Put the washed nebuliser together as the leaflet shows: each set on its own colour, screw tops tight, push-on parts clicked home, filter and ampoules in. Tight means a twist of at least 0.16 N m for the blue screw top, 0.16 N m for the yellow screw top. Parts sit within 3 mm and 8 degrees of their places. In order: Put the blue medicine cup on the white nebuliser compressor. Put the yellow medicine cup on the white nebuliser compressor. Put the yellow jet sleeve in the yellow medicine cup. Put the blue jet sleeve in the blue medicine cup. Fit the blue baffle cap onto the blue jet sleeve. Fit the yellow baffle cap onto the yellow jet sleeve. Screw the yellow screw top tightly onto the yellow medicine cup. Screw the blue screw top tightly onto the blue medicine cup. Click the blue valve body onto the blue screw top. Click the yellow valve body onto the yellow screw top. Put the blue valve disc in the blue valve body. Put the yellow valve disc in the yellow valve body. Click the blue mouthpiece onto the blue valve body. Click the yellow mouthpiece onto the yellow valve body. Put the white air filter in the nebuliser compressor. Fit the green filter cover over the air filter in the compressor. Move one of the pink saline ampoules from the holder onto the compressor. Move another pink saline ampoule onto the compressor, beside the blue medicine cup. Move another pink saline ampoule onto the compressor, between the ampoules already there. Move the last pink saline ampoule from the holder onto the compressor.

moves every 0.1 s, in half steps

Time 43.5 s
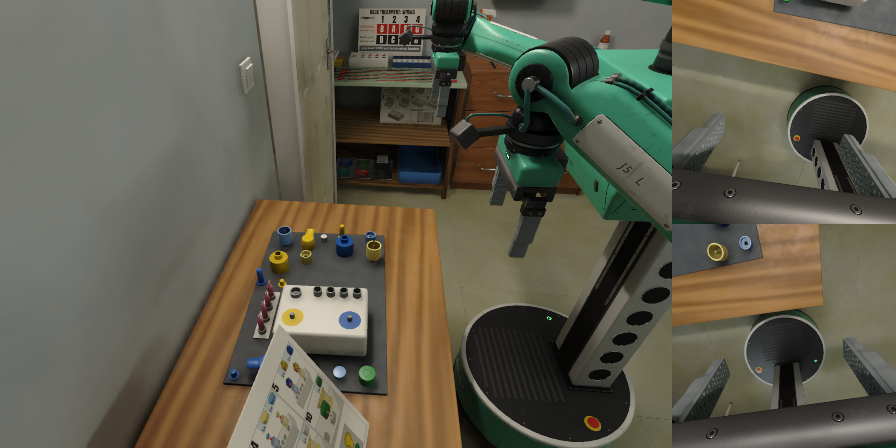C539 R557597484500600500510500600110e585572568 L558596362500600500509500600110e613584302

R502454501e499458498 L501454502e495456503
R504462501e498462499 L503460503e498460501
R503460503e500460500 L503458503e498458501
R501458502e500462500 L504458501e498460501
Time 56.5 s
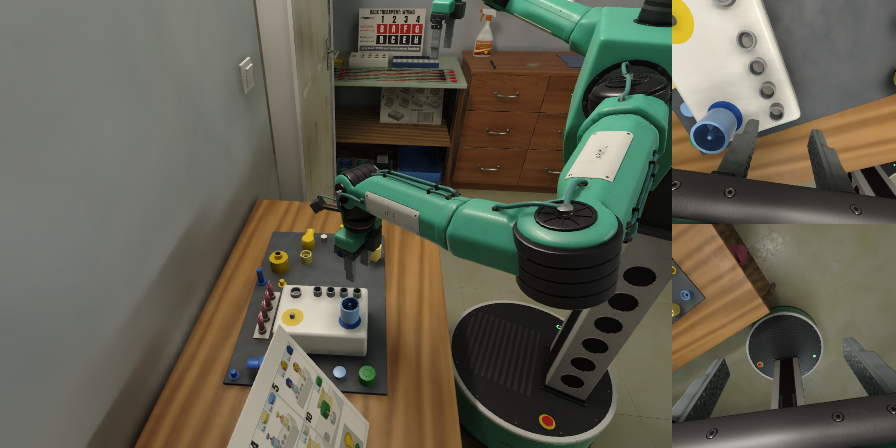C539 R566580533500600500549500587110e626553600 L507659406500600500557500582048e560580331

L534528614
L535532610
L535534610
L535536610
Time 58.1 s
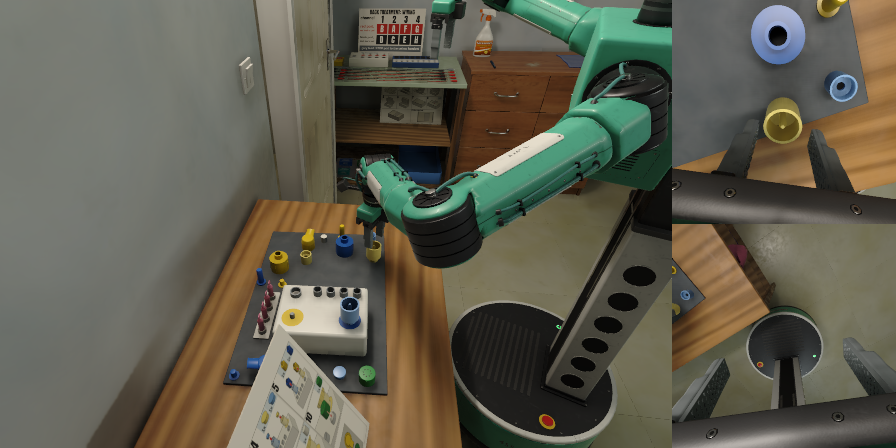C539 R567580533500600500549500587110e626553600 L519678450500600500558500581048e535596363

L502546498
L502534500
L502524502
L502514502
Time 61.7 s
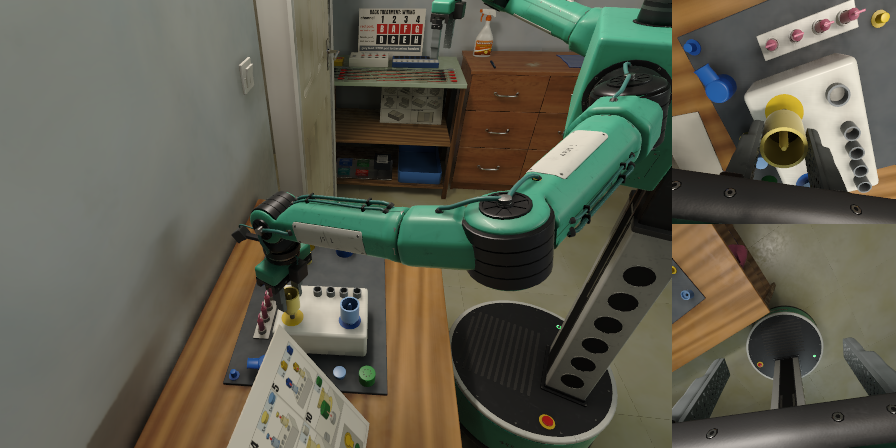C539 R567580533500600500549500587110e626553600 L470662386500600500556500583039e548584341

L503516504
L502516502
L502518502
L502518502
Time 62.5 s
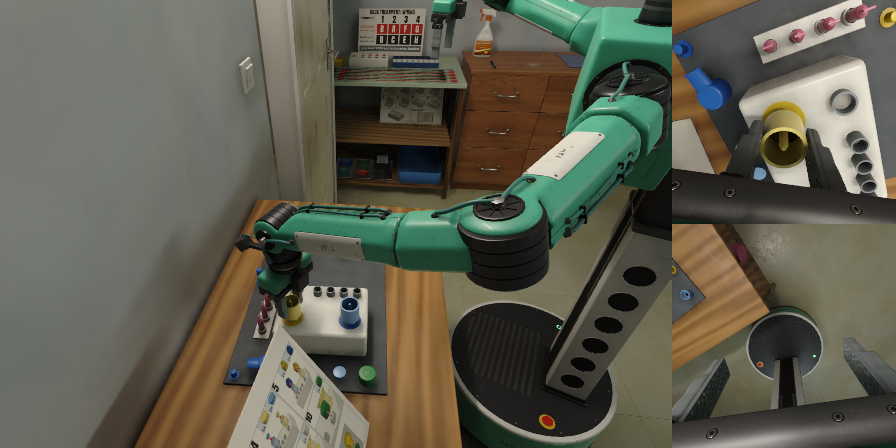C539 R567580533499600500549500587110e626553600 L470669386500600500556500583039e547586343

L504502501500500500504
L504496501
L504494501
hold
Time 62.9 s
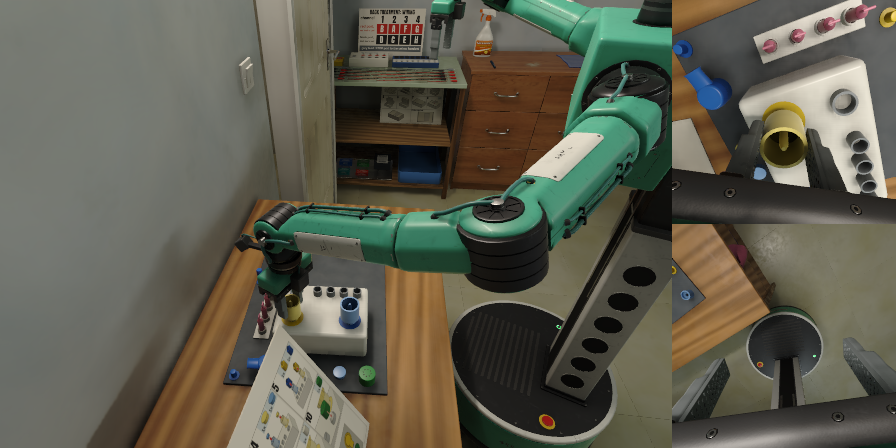C539 R566580533500600500549500587110e626553600 L470669386500600500556500583039e548586342

hold
hold
hold
L504494501500500500514
L504494501500500500509
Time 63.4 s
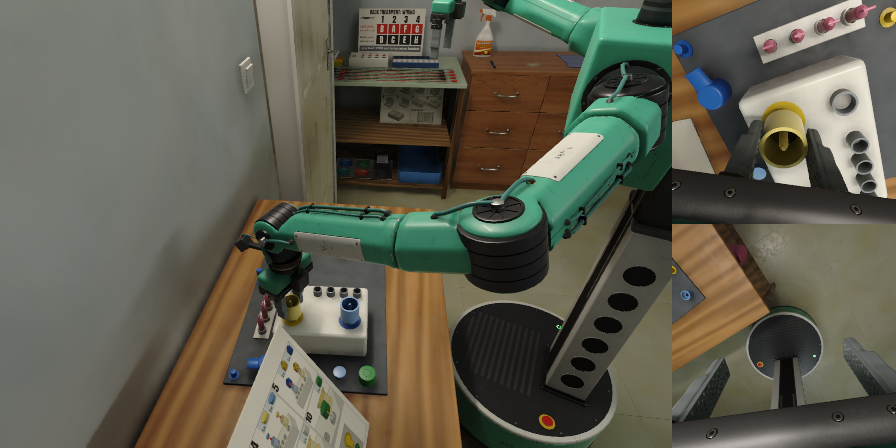C539 R566580533500600500549500587110e626553600 L470668386500600500556500583051e548586342

hold
hold
L502486500
L502466500
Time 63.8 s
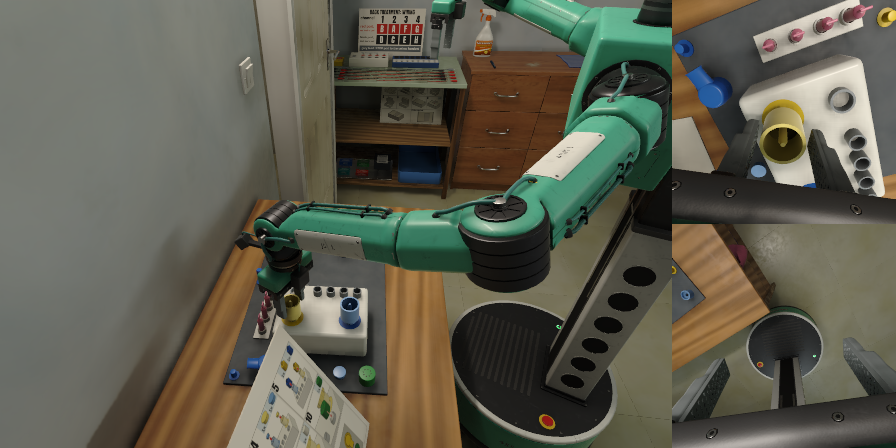C539 R566580533500600500549500587110e626553600 L470666386500600500556500583048e548585342

L502456502
L502458502
L509468519
L518476552
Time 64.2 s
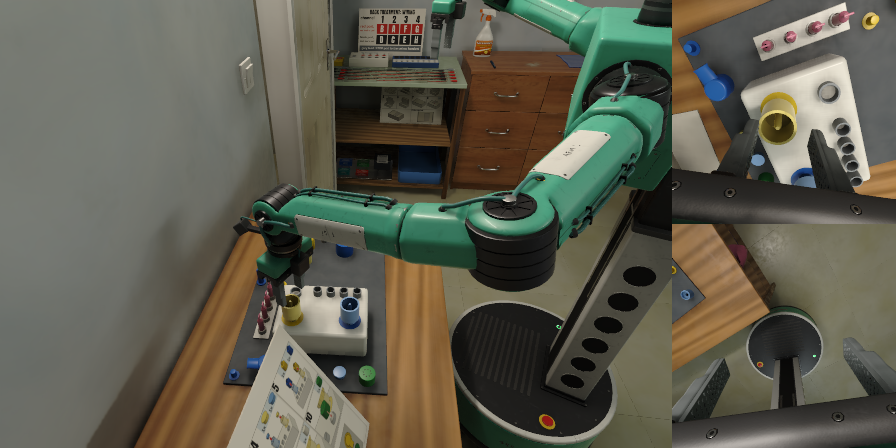C539 R567580533500600500549500587110e626553600 L471659389500600500556500583048e549584341

L529488585500500500496e477498524
L537500610
L541510621500502500491
L541518623
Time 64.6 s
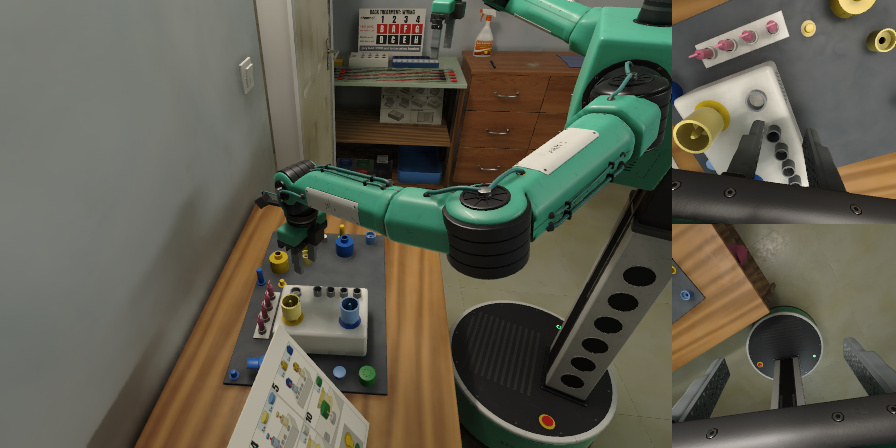C539 R567580534500600500549500587110e626553600 L478660412500600500557500582038e544585347

L541520621502500500494
L541522621502500500500e459520563
L543524621500502500491e456518572
L541524621e459524577
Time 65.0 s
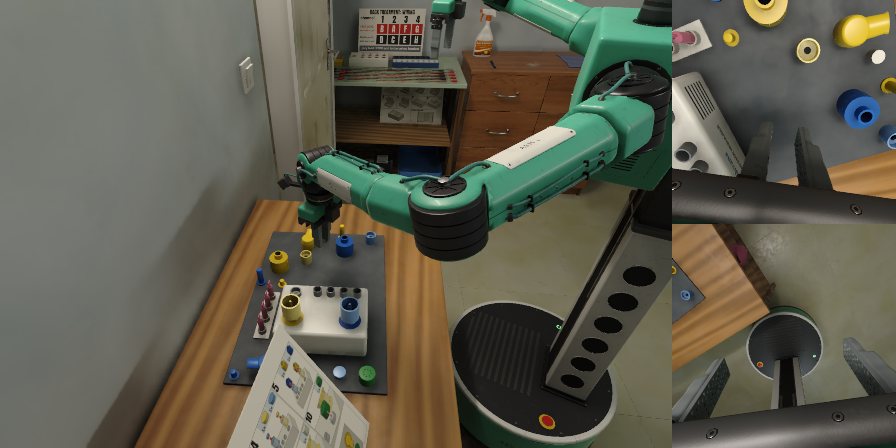C539 R567580533500600500549500587110e626553600 L486666438500600500557500582023e535589359

L541526621e462524581
L541526619
L540526613
L539524605
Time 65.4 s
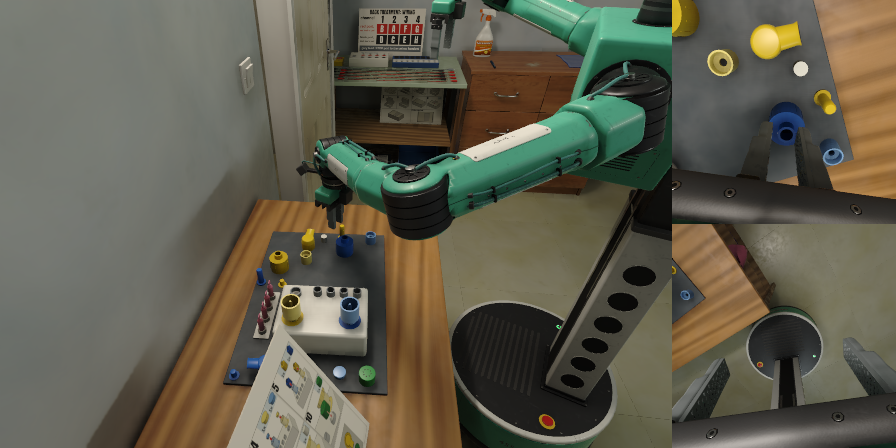C539 R567580533500600500549500587110e626553600 L494672463500600500557500582023e528594377

L529518585
L521512559502502500500
L513506530
L506502511
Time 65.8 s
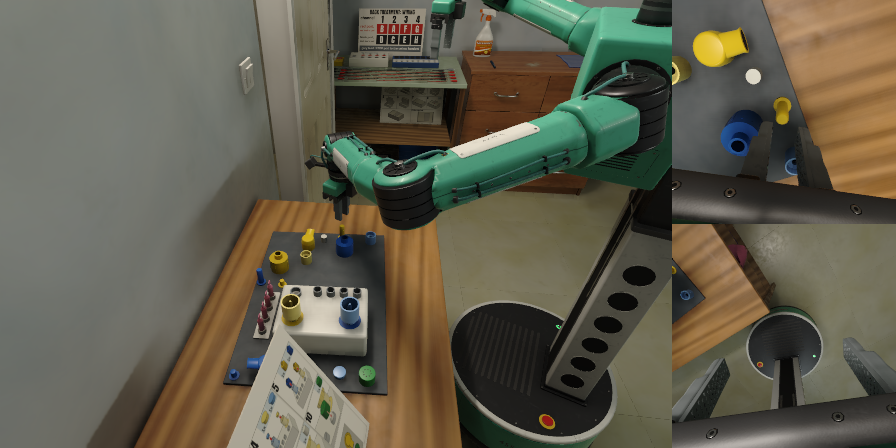C539 R567580534500600500549500587110e626553600 L498674474500600500558500582023e526598387

L502498502
hold
hold
L502518498e499504508
L499536496498500500500
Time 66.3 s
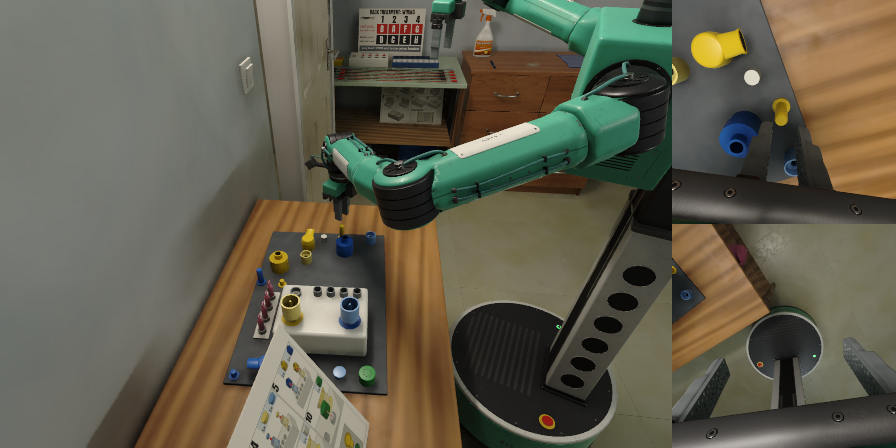C539 R567580533500600500549500587110e626553600 L498675474500600501558499581023e526598388

L499540496
L500532500
L502524500
L504516499
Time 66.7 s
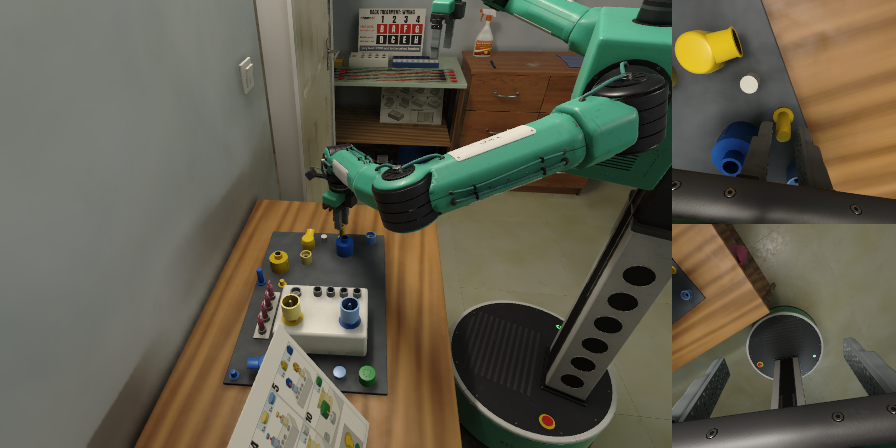C539 R567580534500600500549500587110e626553600 L497683474500600500558500581023e526602390

L502508500
L502502500500500502486
L502500500
hold
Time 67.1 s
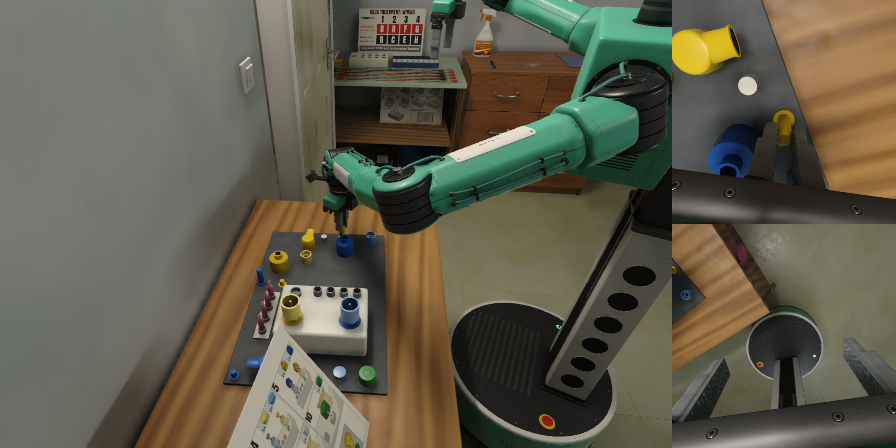C539 R567580533500600500549500587110e626553600 L497685474499600500558500581014e526602390

hold
L502496500
L502486500
L501470496
L497436480
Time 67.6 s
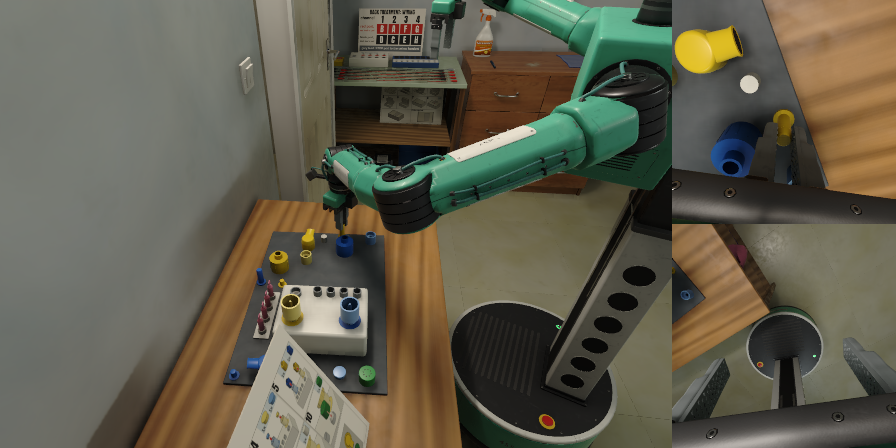C539 R567580534500600500549500587110e626553600 L497683473499600500558501581014e526601389

L490406461e498456462
L482404436500504498500e505446441
L474420413500506498500
L470438399
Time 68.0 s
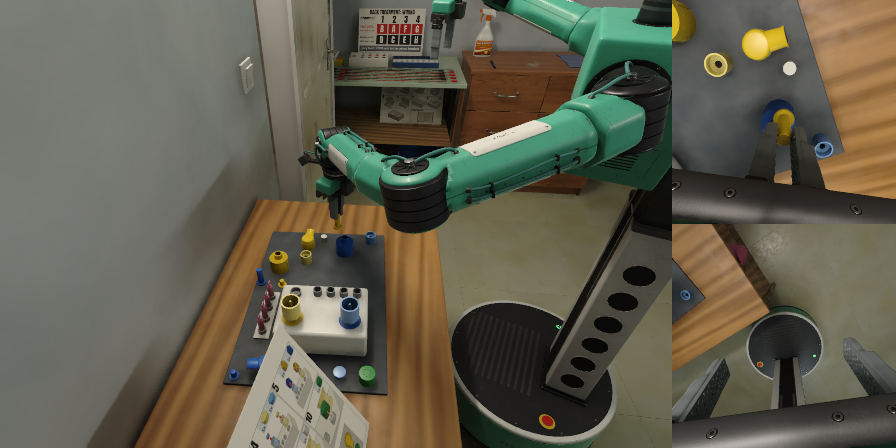C539 R567580534500600500549500587110e626553600 L494666463499600500559500580014e528591376

L467448394500504500500
L467458392500506500500
L466462388498506500500
L468468388498506500500e533478440
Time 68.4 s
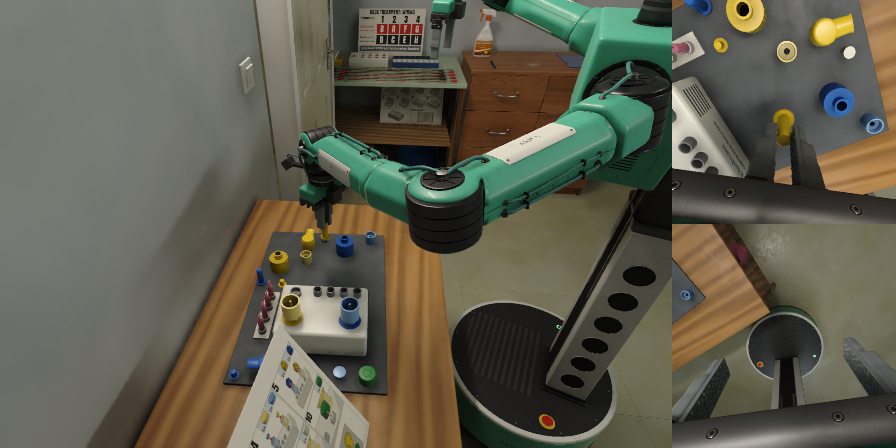C539 R567580533500600500549500587110e626553600 L486655437500600500563500578014e535586359

L468472388500506500500e534478444
L466478384500506500500e534482448
L466482384498506500500
L466482384498506500500
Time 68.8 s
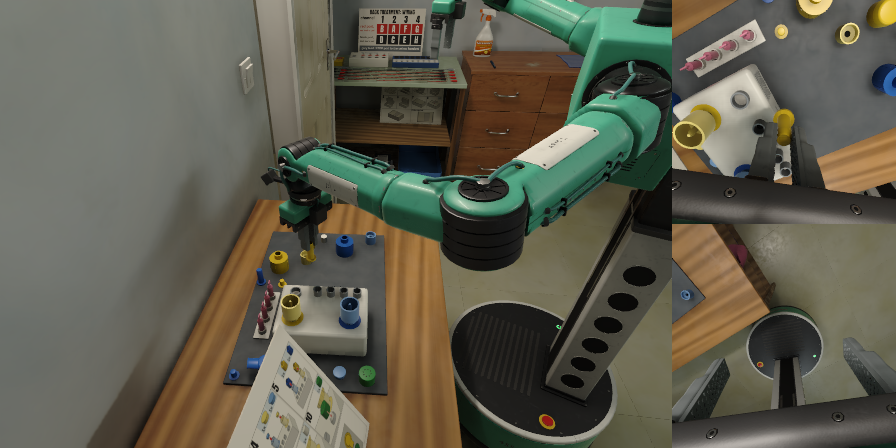C539 R567580533500600500549500587110e626553600 L479651415500600500566500575014e543582347

L466486388498506500500
L470490397
L477496415500504502500
L485500442500504502500
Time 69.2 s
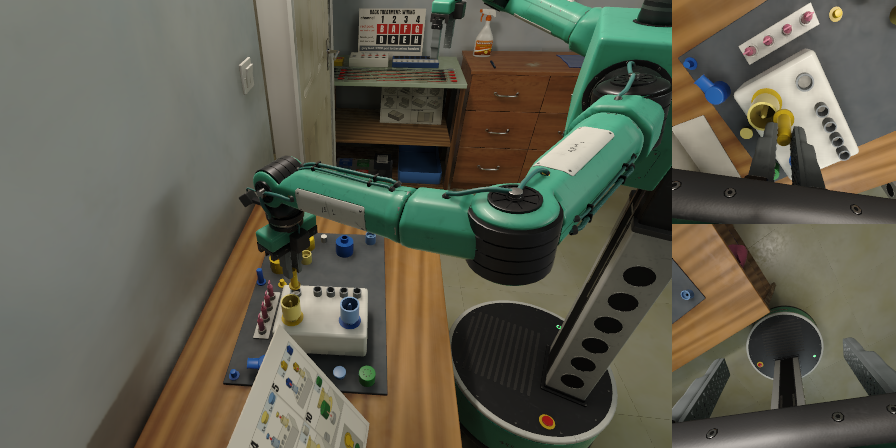C539 R567580533500600500549500587110e626553600 L471649390500600500569500572014e549581340

L493502467
L498500486
L500498498
L502498502
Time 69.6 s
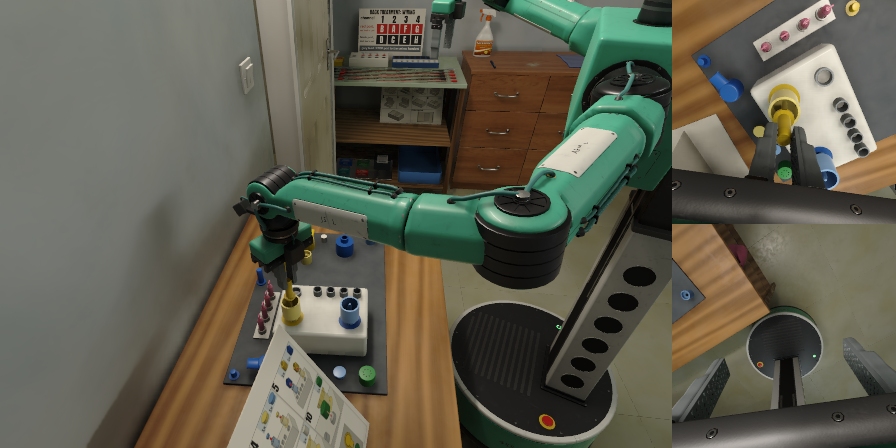C539 R567580533500600500549500587110e626553600 L470649386500600500570500572014e550581339

hold
hold
hold
L502506502
L503516504
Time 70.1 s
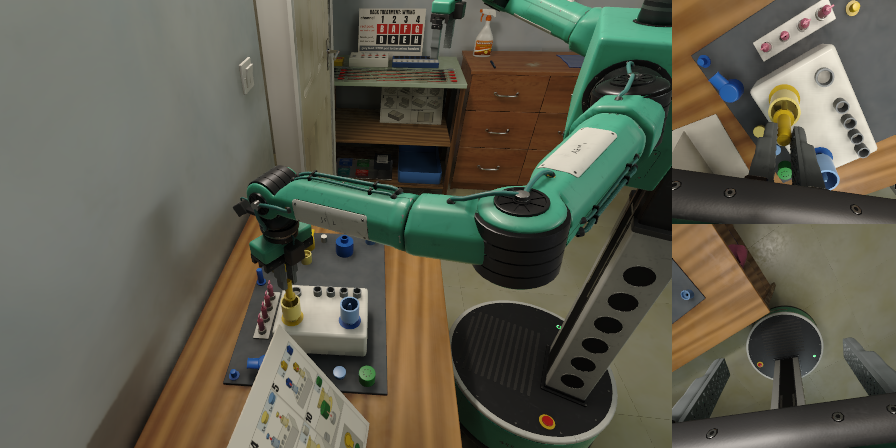C539 R567580533500600500549500587110e626553600 L470650386500600500570500572014e550581339

L503520504
L502518502
L504520499
L504524499
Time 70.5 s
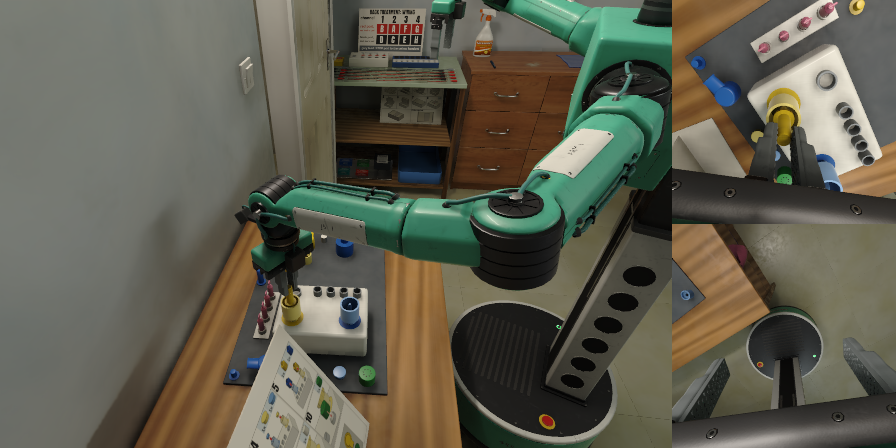C539 R567580533500600500549500587110e626553600 L470654386500600500570500572014e549582340

L502526502e491502509
L502526502
L502520502
L504516499
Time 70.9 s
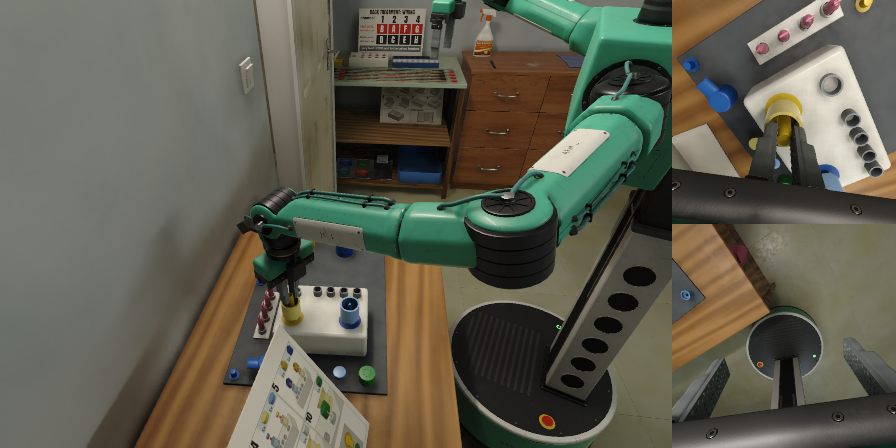C539 R567580533500600500549500587110e626553600 L470661386500600500570500572014e548583341

hold
hold
hold
hold
L504500499500500500514
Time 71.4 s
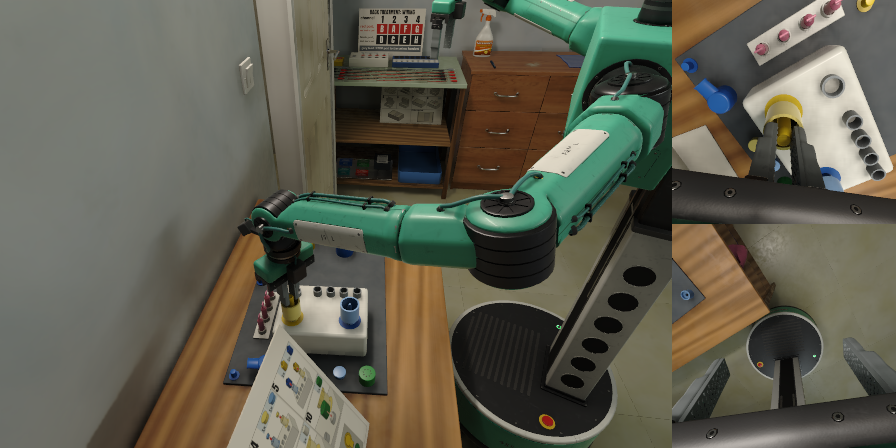C539 R567580533500600500549500587110e626553600 L470662386499600500570500572014e548583341

L504500499500500500509
hold
L502498502
L502484502
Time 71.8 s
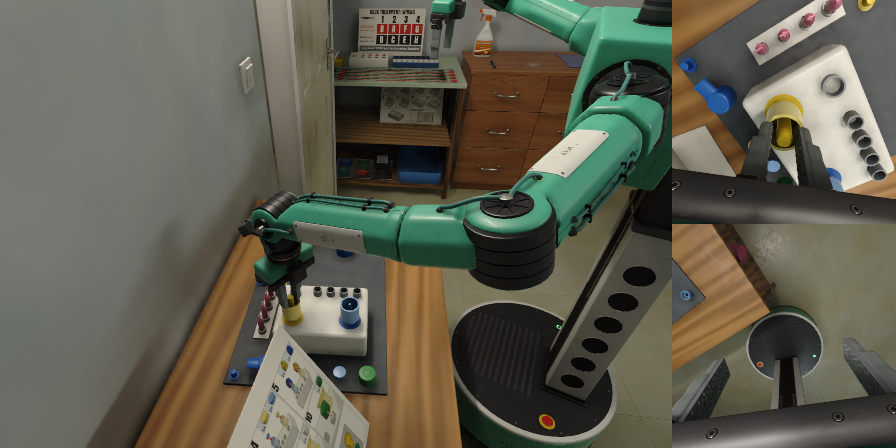C539 R567580533500600500549500587110e626553600 L470662386500600500570500572023e548583341

L502460502
L494458515
L480480542
L464506566
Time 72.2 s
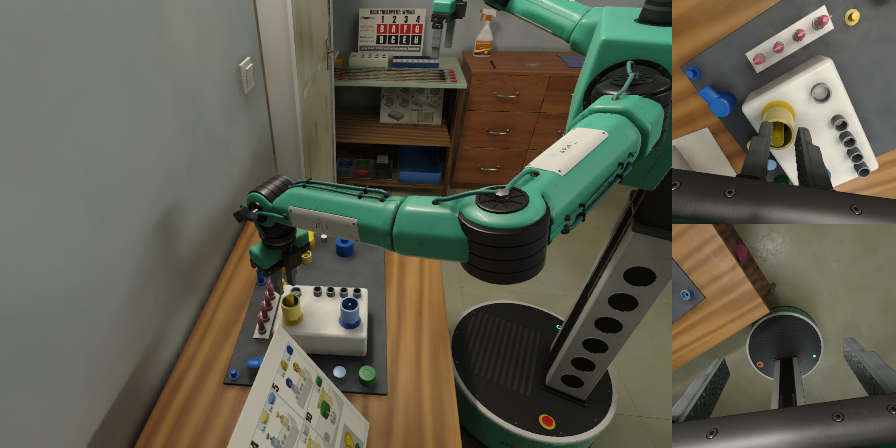C539 R567580533499600500549500587110e626553600 L467657391500600501570500572023e547583343

L454524582498502498500
L451534589e439524590
L453538588e444522594
L453538586500502502500
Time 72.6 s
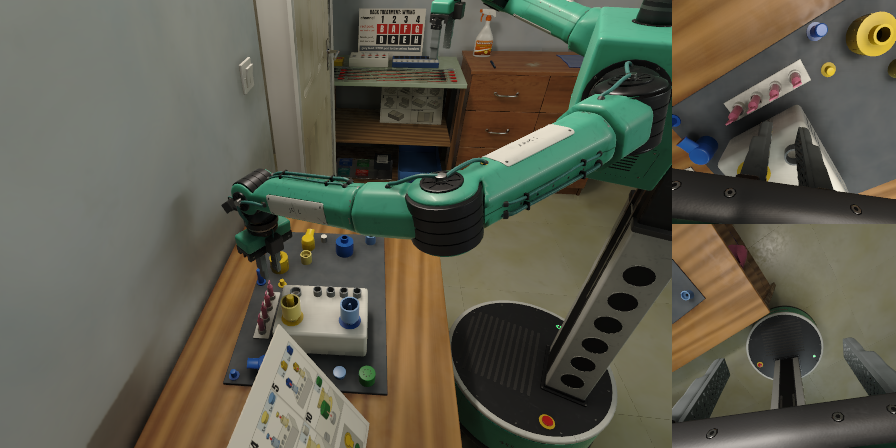C539 R566581533500600500549500587110e626553600 L456665410501600499570500571023e534588360

L453540586
L458536579
L463534573
L472526555
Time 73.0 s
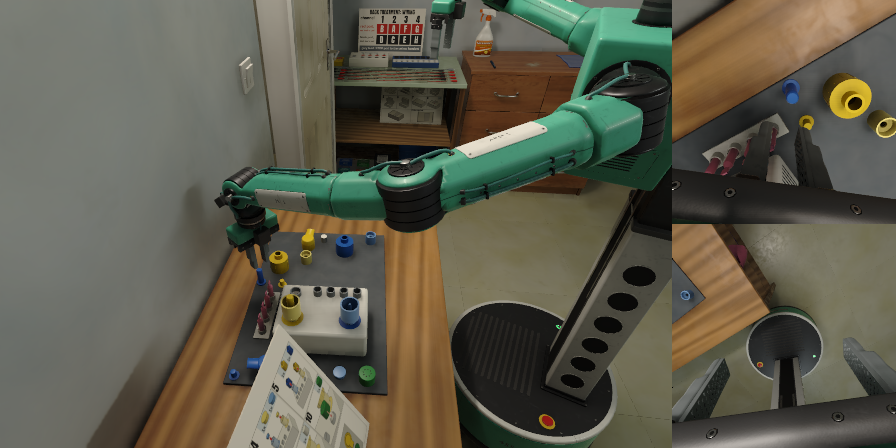C539 R566580533500600500549500587110e626553600 L446673426501600500571499570023e526594381

L481516537
L491508518
hold
L502498502
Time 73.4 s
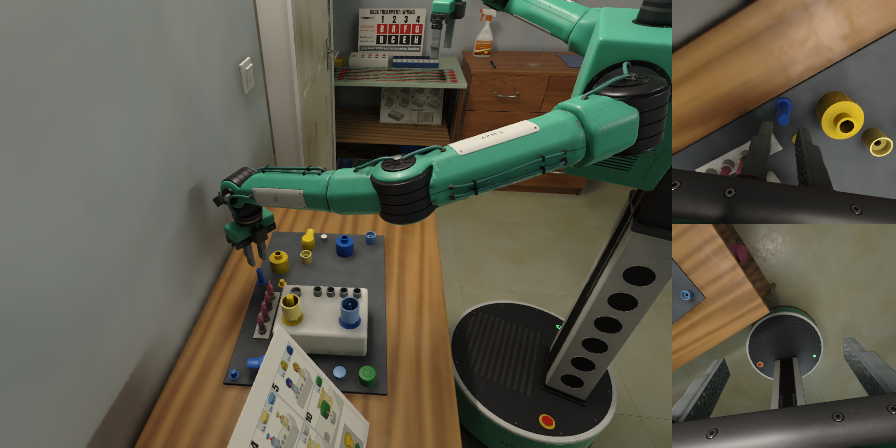C539 R567580533500600500549500587110e626553600 L444675430500600500571500570023e525596389

hold
hold
hold
L502520500
L502542500
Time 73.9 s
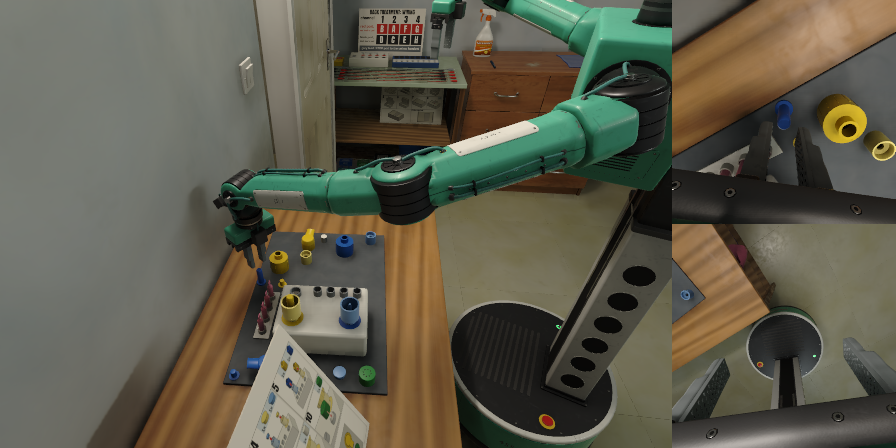C539 R567580533500600500549500587110e626553600 L444677430500600500571500570023e525597390

L504544501500502500500
L504532501
L504516499500500502500
L504506499500500502486
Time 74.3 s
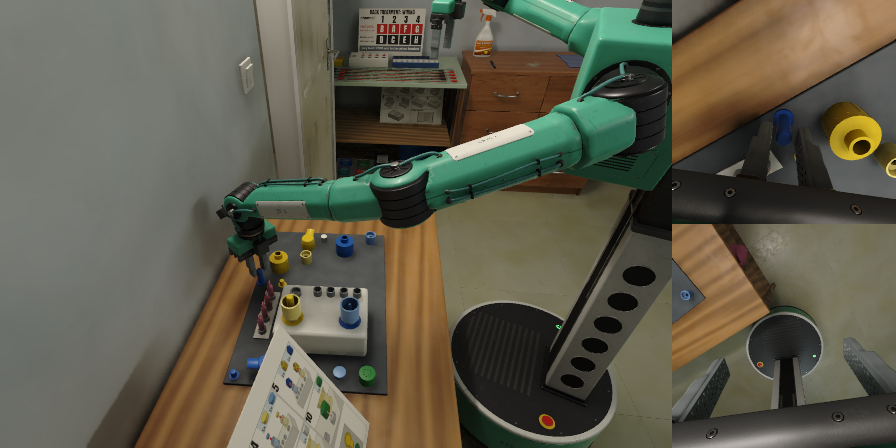C539 R567580533500600500549500587110e626553600 L444685430500600500571500570023e525602393

L504500499
hold
hold
L502496502
L502486502
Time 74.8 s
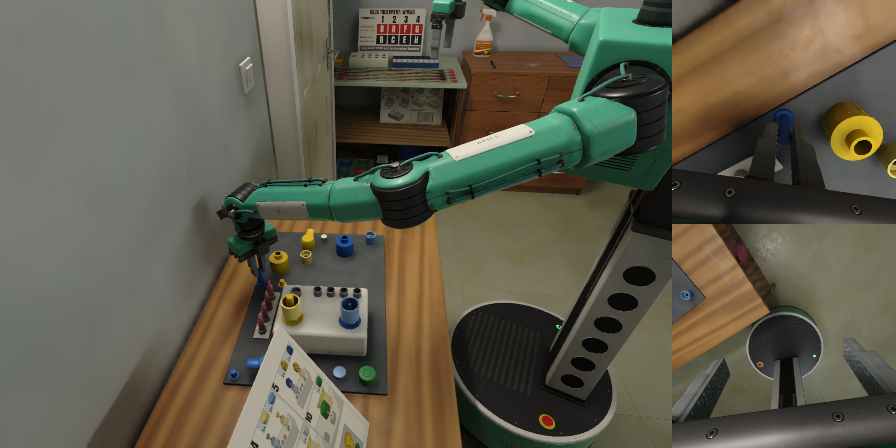C539 R567580533500600500549500587110e626553600 L444685430500600500572500570014e525602394

L506470499e495484497
L513432492e495460468
L522400484
L540392470500502500500
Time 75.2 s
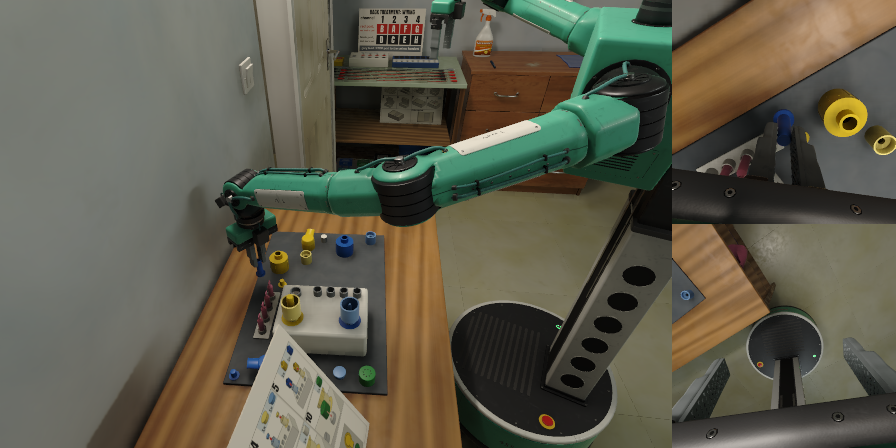C539 R566580533500600500549500587110e626553600 L445673428499600500572501570014e526594385

L558402457500506498500
L572420442502506498500
L581436435502506498500
L587452432500506498500e552472403
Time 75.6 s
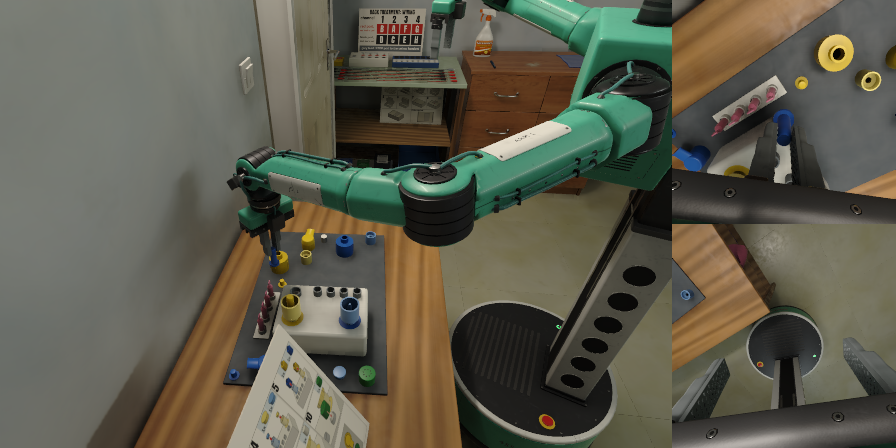C539 R567580533500600500549500587110e626553600 L459656417499600500574501567014e534586362

L592462429500508498500e558472406
L594470427500508498500e567480409
L594480425500508498500e572482414
L594486425500508498500
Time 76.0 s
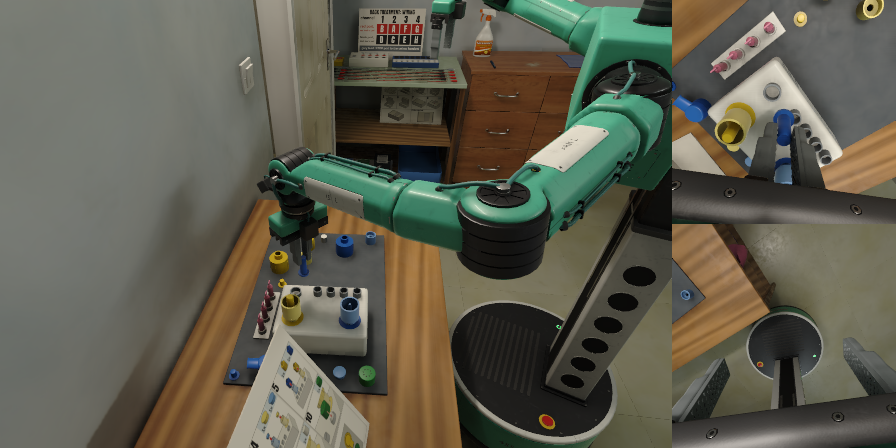C539 R567580533500600500549500587110e626553600 L476650403499600500577501563014e548580341

L594490427500508498500
L589496432500506498500
L576498440500506498500
L556500457
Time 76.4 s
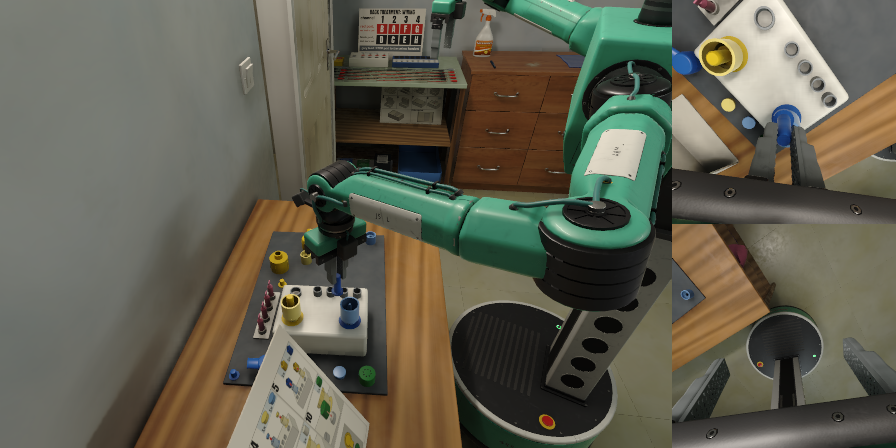C539 R567580533500600500549500587110e626553600 L495649388499600500581501559014e565577327

L536500474500502500500
L517500489
L506500497
hold
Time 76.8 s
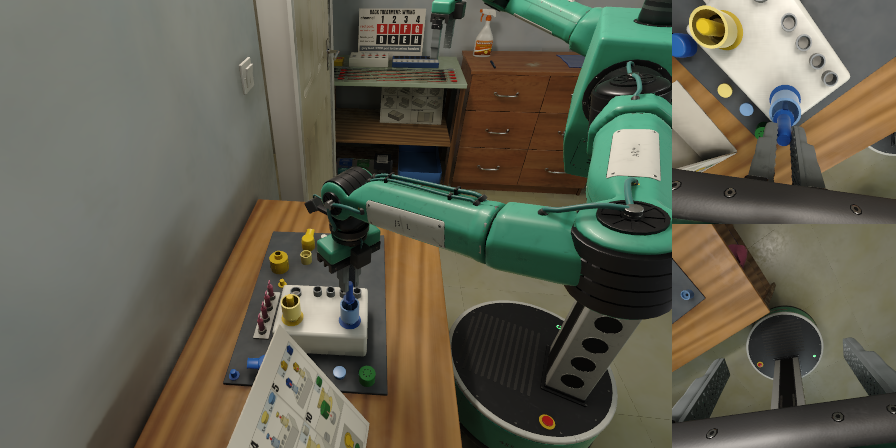C539 R567580533500600500549500587110e626553600 L501650383500600500582500558014e570576324

L504498499
hold
hold
L505508503
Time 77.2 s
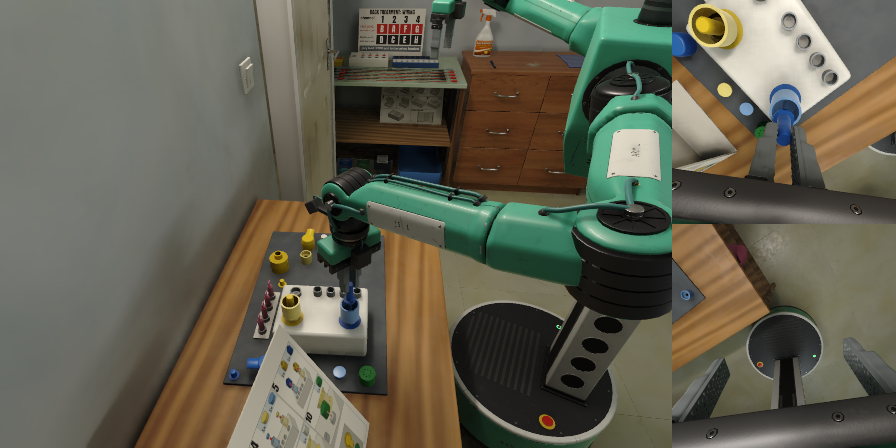C539 R567580533500600500549500587110e626553600 L501650383500600500581500558014e570576324

L505516503502500500500
L505520503
L502518502
L502520502
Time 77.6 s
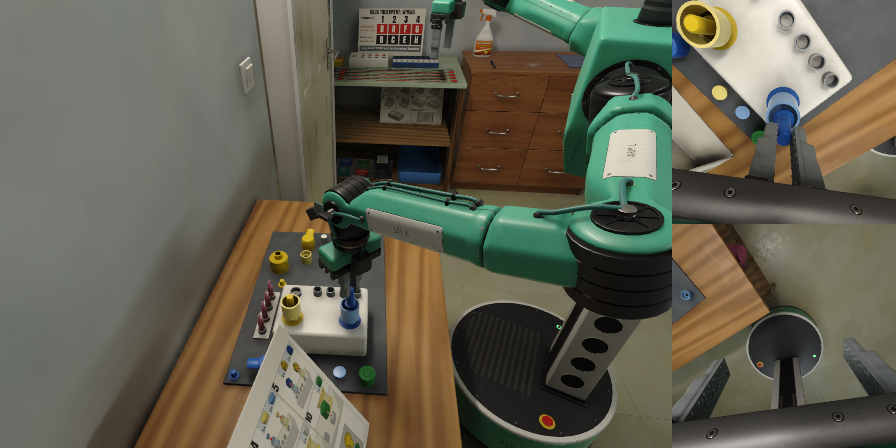C539 R567580533500600500549500587110e626553600 L501654384500600501582500558014e569576324

L502522502
L504526501
L504526501
L504520499
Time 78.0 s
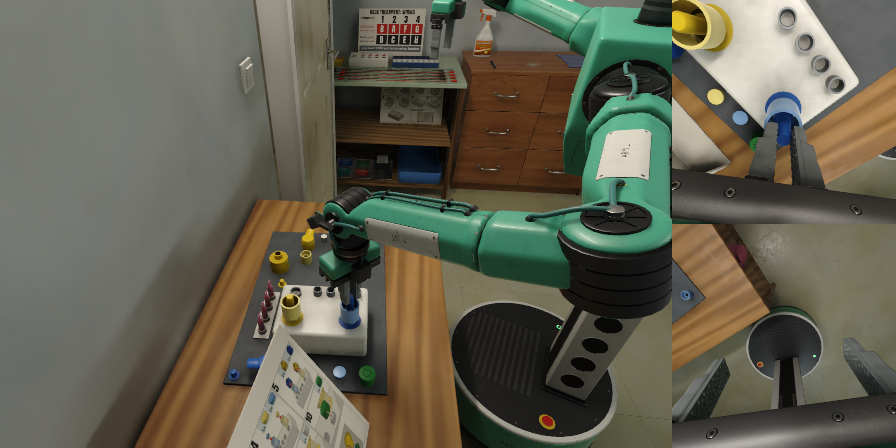C539 R567580533500600500549500587110e626553600 L501660384500600500582500558014e568577325

L504516499
hold
L504500501
hold
hold
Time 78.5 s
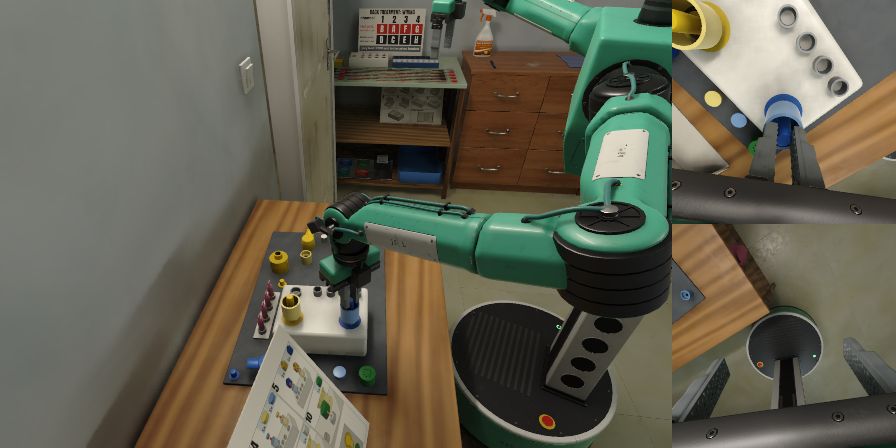C539 R567580533500600500549500587110e626553600 L501662384500600501582500558014e567577325

L502498500
hold
hold
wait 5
L502498502500500500514
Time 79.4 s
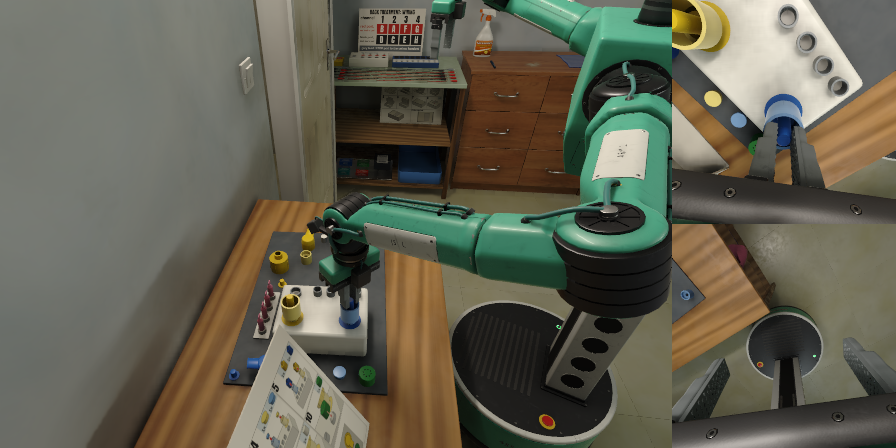C539 R567580533500600500549500587110e626553600 L501662384500600501581500558014e567577325

L502498502500500500509
hold
hold
L504492499
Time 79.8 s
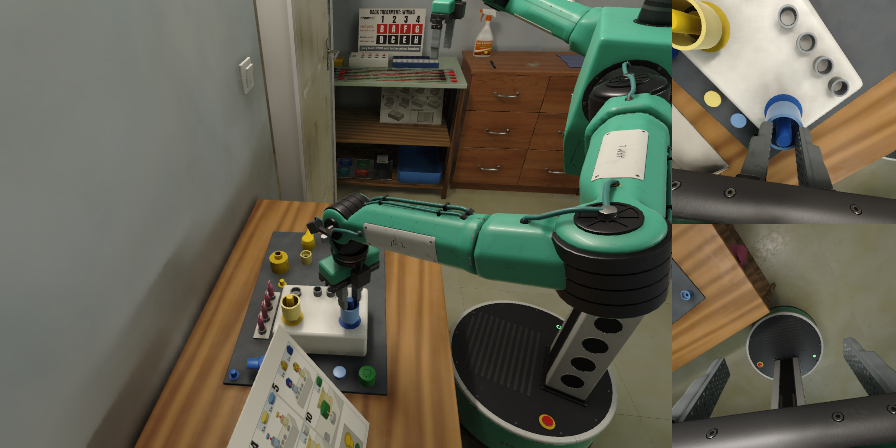C539 R567580533500600500549500587110e626553600 L501662384500600501582499558023e567577325

L504472501
L501454496
L494456475
L486470450500502500512
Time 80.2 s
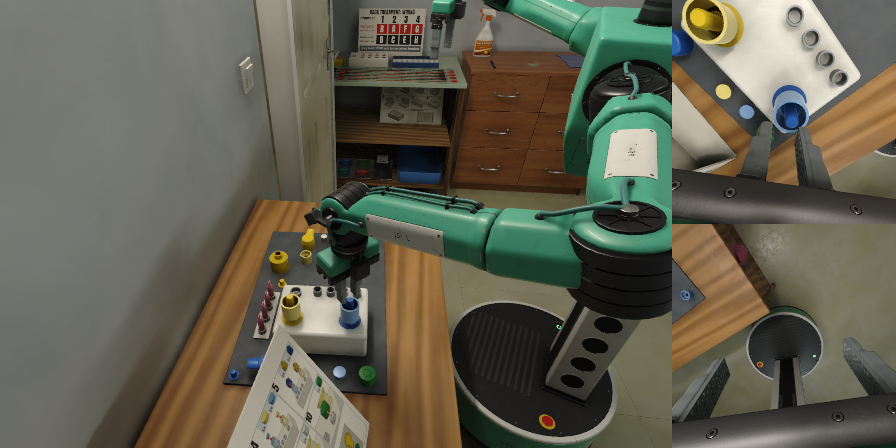C539 R567580533500600500549500587110e626553600 L500654380500600501582500558023e570576324

L480500424
L477528415498502500500
L483560432
L489578457
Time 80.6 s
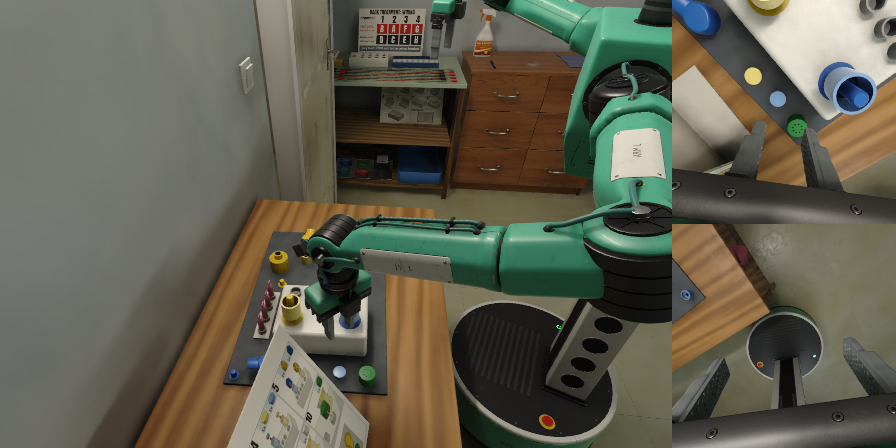C539 R567580533500600500549500587110e626553600 L496663364501600500582499557035e572575322

L497576480
L501558496
L504534501
L504516501
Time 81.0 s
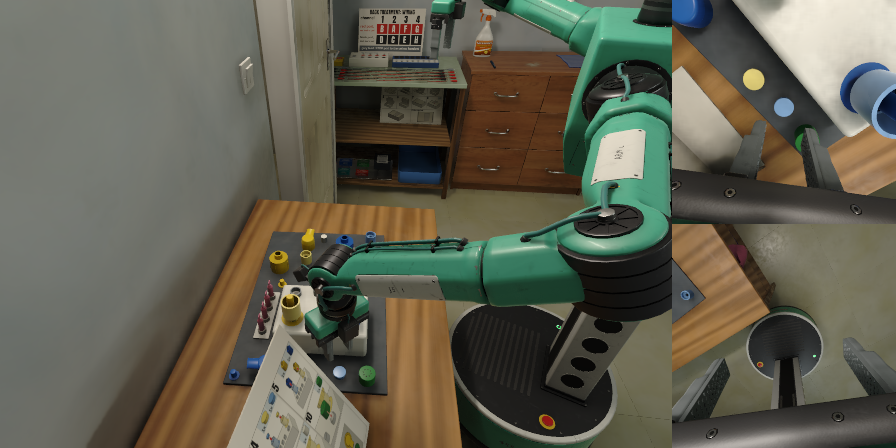C539 R566580533500600500549500587110e626553601 L495674363500600500582500557035e569577324

L502506502
L502502502
hold
hold
hold
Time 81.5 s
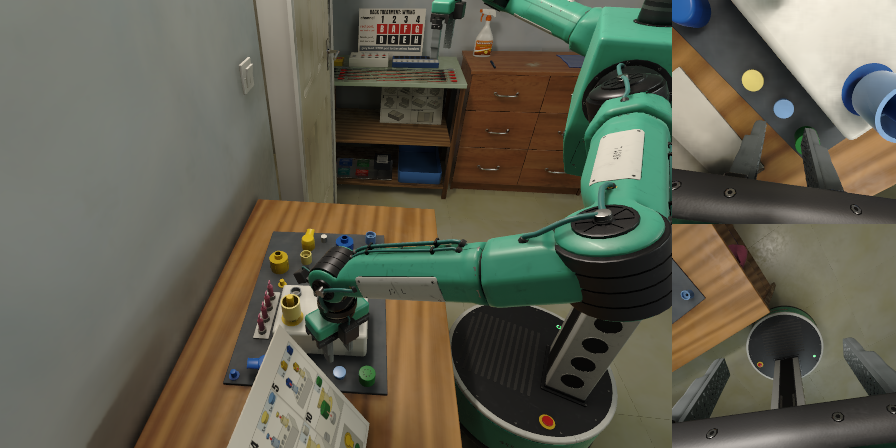C539 R567580533500600500549500587110e626553600 L495675363500600500582500557035e568577325

L502528500
L502560500
L502570502
L502560502
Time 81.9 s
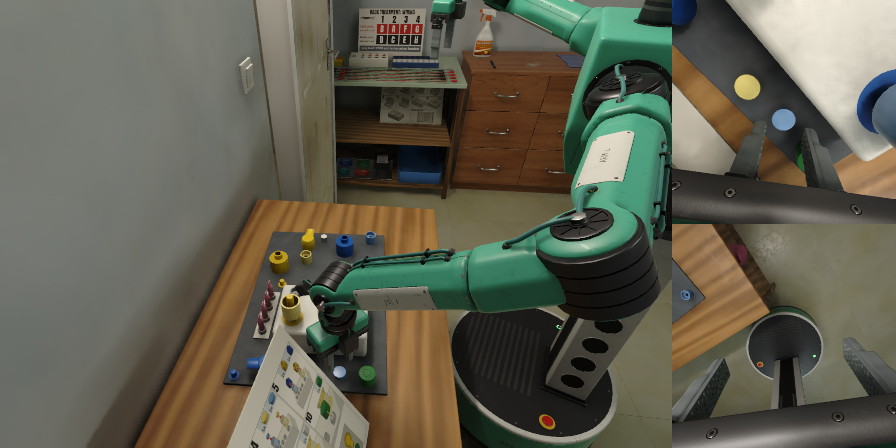C539 R567580533500600500549500587110e626553600 L495685363500600500582500557035e565580327

L504544499
L504530501
L504516499
L502508502500500500486
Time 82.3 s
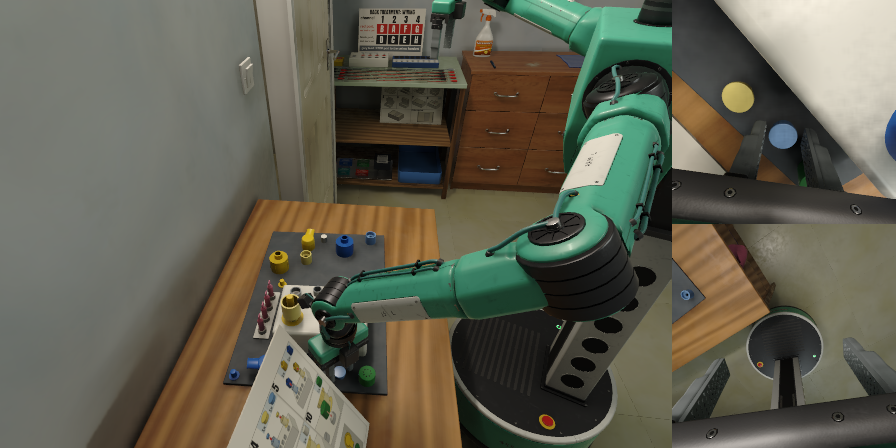C539 R567580533500600500549500587110e626553600 L495693363500600500582500557035e562583329

hold
hold
hold
L502496500
L502486500500500502495
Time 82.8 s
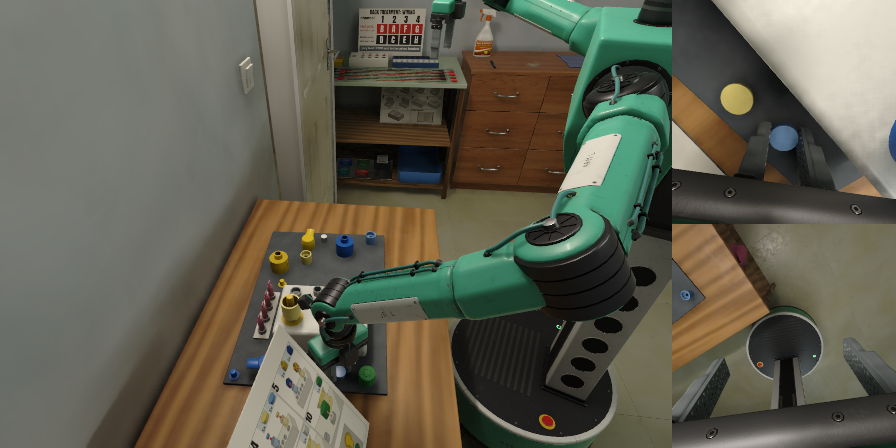C539 R567580533500600500549500587110e626553600 L495693363501600500582500557026e562583329

L502468500
L509428503500496500500
L515392508500492500500
L530376513500480500500
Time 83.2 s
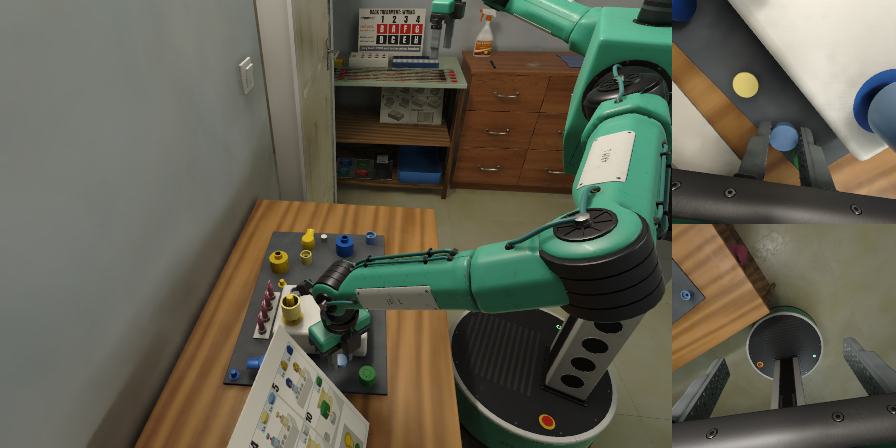C539 R566580533500600500549500587110e626553600 L496680364499600500581500559026e568578325

L542382522500468498500
L544396538500454498500
L539414555502440498500e519496489
L516444566502438498500
